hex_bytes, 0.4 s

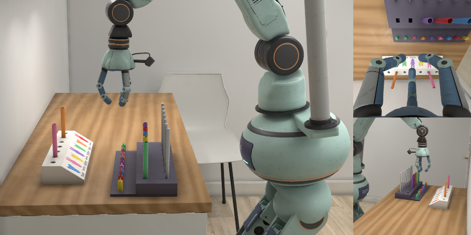R -164 366 1569, -2 100 -1, -44 -2 -90, 33, tips 0 -24 147, 21 12 147, -22 13 147. Base. Camera 558, 0 26 97, 100 -2 0

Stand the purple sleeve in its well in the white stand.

BCD7D38688217FB807C40800800800800800800800800800800800800
